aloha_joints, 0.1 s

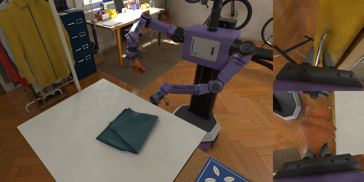R joints 144 63 37 103 -38 -101 149, 483 -364 957, 0 0 -100, 100 0 0, 19. L joints 35 -11 112 60 -45 60 153, 582 -166 706, 85 -21 -49, 50 0 87, 29. Torso joints 671. Base. Camera 1280 418 1567, -57 -55 -60, -66 75 -5
[0.609, -0.193, 1.962, 1.044, -0.781, 1.054, 2.663, 0.31, 2.515, 1.103, 0.654, 1.799, -0.669, -1.757, 2.602, 0.20, 0.671, 0.000, 0.000, 0.000]

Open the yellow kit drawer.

[0.636, -0.213, 1.952, 0.986, -0.761, 1.022, 2.695, 0.31, 2.515, 1.102, 0.653, 1.798, -0.667, -1.757, 2.605, 0.14, 0.671, 0.000, 0.000, 0.000]
